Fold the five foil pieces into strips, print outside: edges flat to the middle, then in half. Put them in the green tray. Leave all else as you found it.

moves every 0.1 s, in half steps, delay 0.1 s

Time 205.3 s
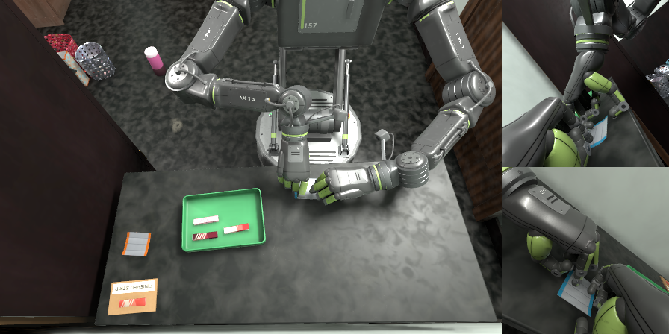C563 R514679333500600492494492401022t517521606i517573607m506544575r490540566l479539560e445642392 L525677327440580494580560509000t521456580i517449625m506457574r490460567l478461560e624658383

R498494490t498493501 L500510502i501505498
R498496488t499495501 Li501506498
R498498488
R498500488 Li501505498
R500500488
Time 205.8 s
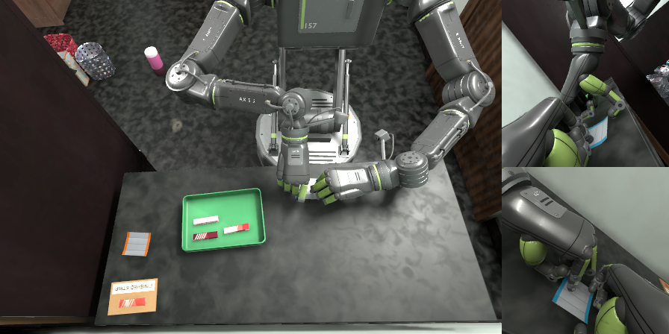C563 R514679330499600491494491401032t515514607i516577607m506544575r490540566l479539560e446642391 L524677327440580494579560508000t521456580i517451625m506457574r490460567l478461560e624658383

R500498492t500501499
R500496498 L502512502
R500494500t501502499 L502512502
R500490498
R500490496
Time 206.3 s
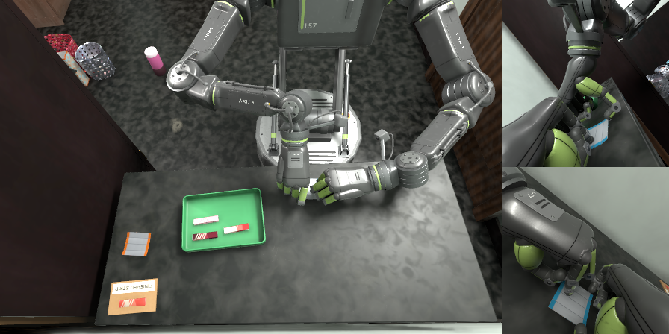C563 R514678328499600491494491401031t515515607i516577607m506544575r490540566l479539560e446641391 L524677327440580494579560508000t521456580i517452624m506457574r490460567l478461560e624658383

R500492496t501501499
R500494494t501501499
R500496494 Li500503499
R500496494
R500498492
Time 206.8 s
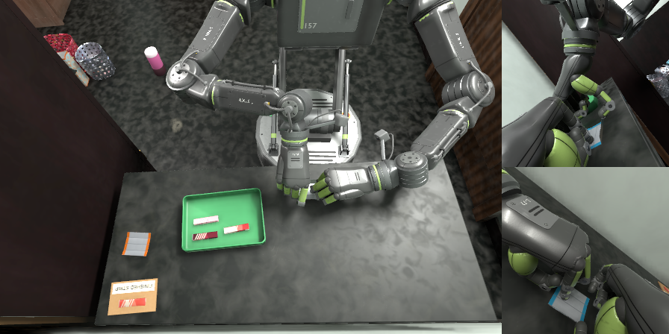C563 R513676327499600491494491401029t516517607i516577607m506544575r490540566l479539560e447641390 L524677327440580494579560509000t521456580i517452624m506457574r490460567l478461560e624658383

R502498492 Li500503499
R502498494 Li500503499
R500498494
R498498494 Li500504498
R500500496t499500500 Li501505498
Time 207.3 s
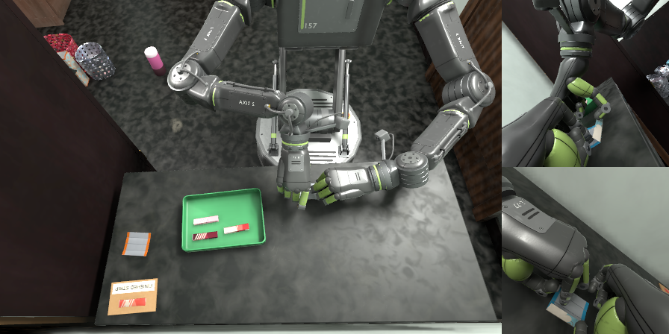C563 R514676325499600491494491401029t517517607i516577607m506544575r490540566l479539560e447640390 L524677327440580494579560509000t521456580i517451625m506457574r490460567l478461560e624658383

R500502496
R500506496
R500508496
R500512498t500499500e500500500
R500516500
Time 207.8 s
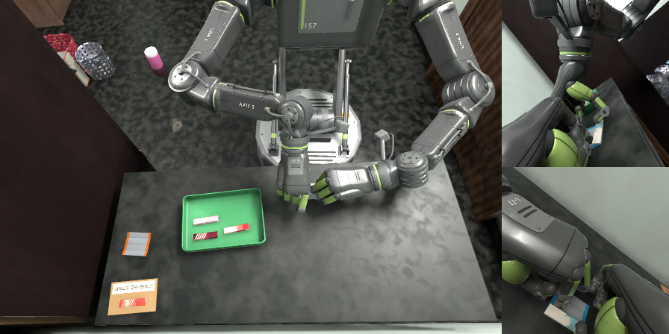C563 R513678324499600491494491401029t516517607i516577607m506544575r490540566l479539560e448641389 L524677327440580494579560509000t521456580i517452624m506457574r490460567l478461560e624658383

R500522502
R500530502
R498532502
Rt502499501
Rt502498501 Li500503499
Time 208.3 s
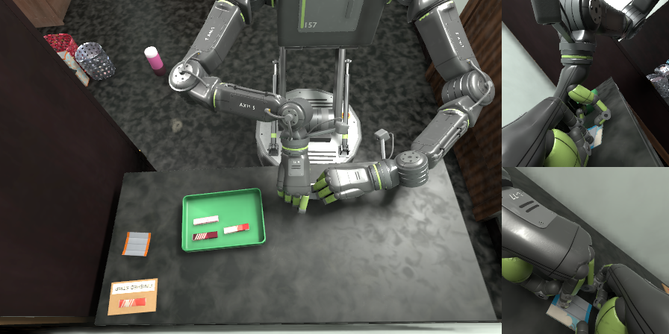C563 R514679324500600491494491401028t514518606i516577607m506544575r490540566l479539560e448641390 L524677328440580493579560508000t521456580i517452624m506457574r490460567l478461560e624658383

Rt503497501
hold
Li500502499
Rt503497501
Li500501499
Rt503496501 Li500500499
hold
Li499499500
Rt504496501
Rt504496502 Li499499500
Li499499500
Li499498500
Rt504495501
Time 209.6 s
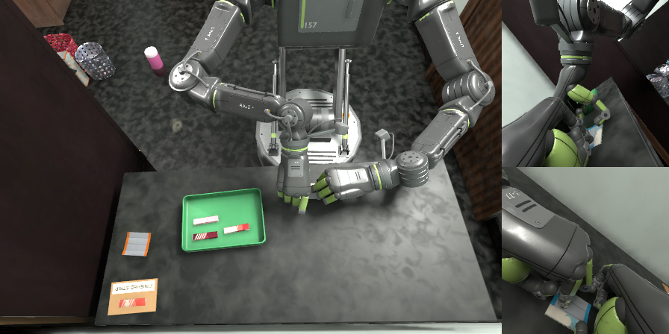C563 R513679323500600492494492401029t516517607i516577607m506544575r490540566l479539560e448641389 L525677328440580493579560508000t521456580i517451625m506457574r490460567l478461560e624658383

Li499498500
Li499498500
L498510500i499497500
L498498500
L496484498
L498480498
L502482500i499498501
R500532504 L502492510i500499500
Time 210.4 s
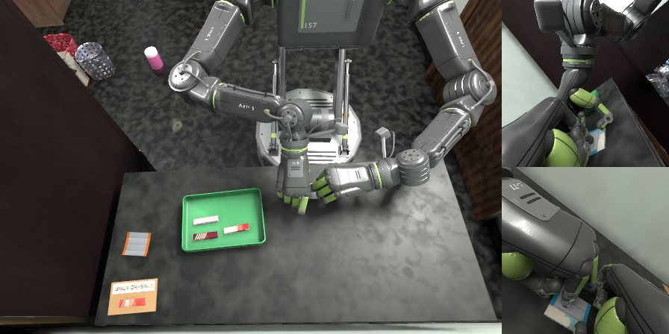C563 R513679323500600492494492401029t516516607i516577607m506544575r490540566l479539560e448641389 L524675327441580494580560508000t521456580i517452625m506457574r490460567l478461560e624657382

L500498522i500501500
L496508518
L492516506e500504502
L494522500e496506502
L500524500e498510504
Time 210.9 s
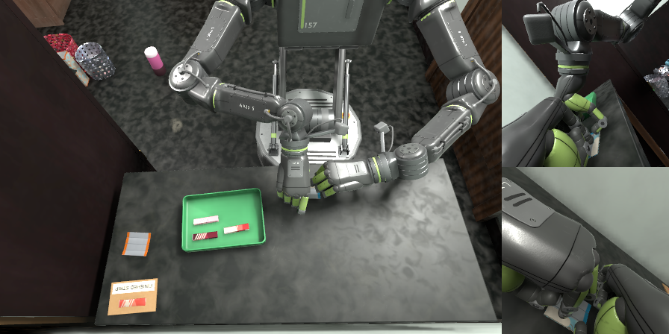C563 R513679323500600492494492401029t516516607i516577607m506544575r490540566l479539560e448641389 L524675331441580494580560509000t521456580i517452625m506457574r490460567l478461560e626657383

R500522504 L504518500
R500512506 L502516500
R500500506t502496501 L500516498
R500490506
R492484508500500500500 L498510500
